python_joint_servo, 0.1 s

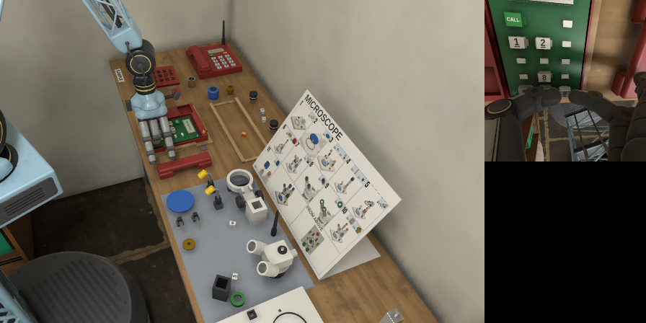R joints -37 41 -35 131 45 24 78, 518 27 42, -5 -11 -99, -39 -92 12, 9, tips 0 -18 158, 30 108 169, 0 15 161, -30 115 165. Torso joints 493. Base. Camera 21 -802 933, 51 46 -72, 70 -71 5
arm.servo_j([-0.644, 0.722, -0.604, 2.284, 0.786, 0.414, 1.370])
arm.gripper.move(0.009)
arm.move_thumb(0.000, -0.018, 0.158)
arm.move_index(0.030, 0.108, 0.169)
arm.move_middle(0.000, 0.015, 0.161)
arm.move_ring(-0.030, 0.115, 0.165)
torso.move(0.493)
base.move(0.000, 0.000, 0.000)

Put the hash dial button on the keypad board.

arm.servo_j([-0.645, 0.723, -0.605, 2.283, 0.785, 0.415, 1.371])
arm.gripper.move(0.006)
arm.move_thumb(0.000, -0.017, 0.158)
arm.move_index(0.030, 0.109, 0.169)
arm.move_middle(0.000, 0.013, 0.160)
